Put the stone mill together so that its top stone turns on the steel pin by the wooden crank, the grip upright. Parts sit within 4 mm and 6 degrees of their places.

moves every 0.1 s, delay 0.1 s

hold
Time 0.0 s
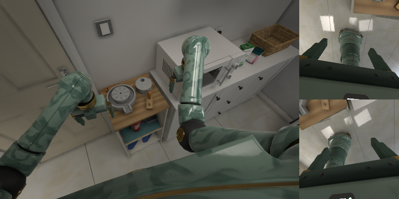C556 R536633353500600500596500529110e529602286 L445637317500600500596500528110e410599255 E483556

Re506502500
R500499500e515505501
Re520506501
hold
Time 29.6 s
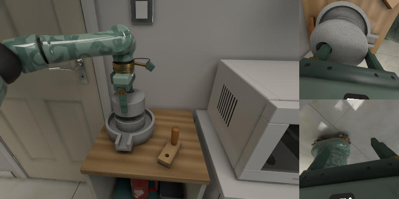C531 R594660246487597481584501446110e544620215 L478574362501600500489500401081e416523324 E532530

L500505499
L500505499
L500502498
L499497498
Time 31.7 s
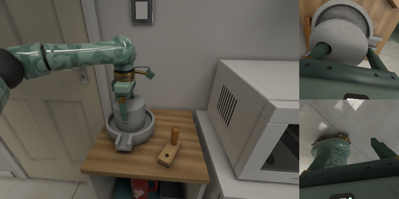C531 R594660247487597481584501446110e544620216 L478580363501600500489500401096e415526325 E532530

L500488499
L499475499
L498464498501500499500e500481494
L496461498e499481493
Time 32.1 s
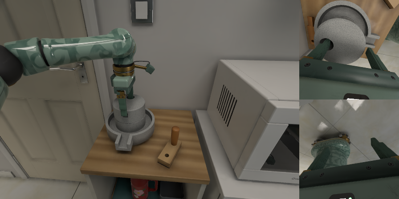C531 R594660247487597481584501446110e544620216 L478573363501600500489500401096e415524325 E532530

L490461501502499499500
L484465506502499498500
L481477519502500498500
L481490532502500498460
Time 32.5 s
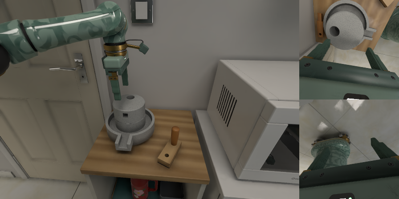C531 R594660247487597481584501446110e544620216 L474560364503600503490503401096e413518322 E532530

L483504543502500498460
L485515547503499498475
L489525547503499498500
L492531544503500498500
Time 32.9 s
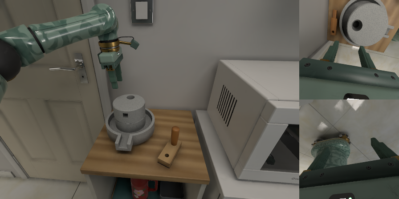C531 R594660247487597481584501446110e544620216 L466561382507600506491506401053e416521324 E532530

L494538540504500498500
L495543534504499498500
L497547527504499498500e511521508
L498549520504499498500e506521506
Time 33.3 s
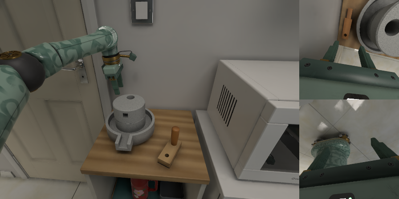C531 R594660247487597481584501446110e544620216 L464577398510599509492510401053e424530329 E532530

L499542512e501519502
L500532506503500499500e498516502
L500517503e498509501
Le499502500
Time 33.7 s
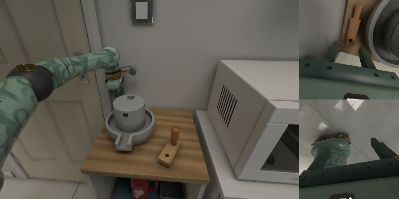C531 R594660247487597481584501446110e545620215 L464593403511599513492514401053e425537331 E532530

hold
L501499499
hold
hold
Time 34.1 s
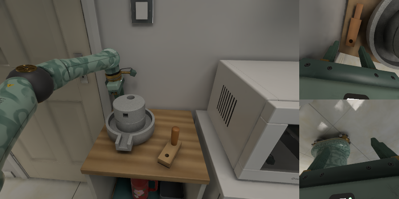C531 R595660247487597481584501447110e545620215 L464594403511598513492514401053e425538331 E532530

L500500500
hold
L500500500
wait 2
L500508499
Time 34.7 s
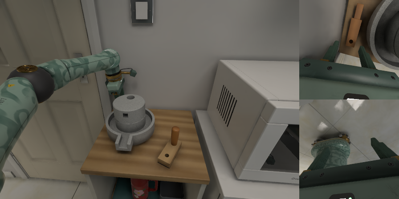C531 R595660247487597481584501446110e545620215 L464594403511598513492514401053e426538331 E532530

L500516499
L500521499
L499521499
L499519499
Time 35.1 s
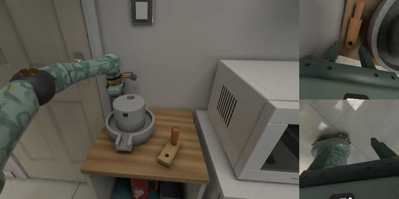C531 R595660247487597481584501446110e545620215 L464600403511598513492514401053e426541331 E532530

L500516500
L500509500
hold
hold
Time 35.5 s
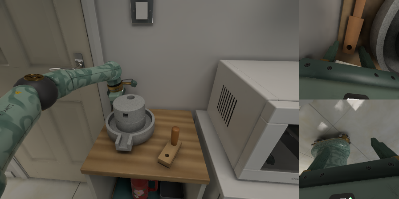C531 R595660247487597481584501446110e545620215 L464607403511598513492514401053e426544331 E532530

L500500499500499500460
L500500499500499500460
L500500499500500500460
L500499500500500500469
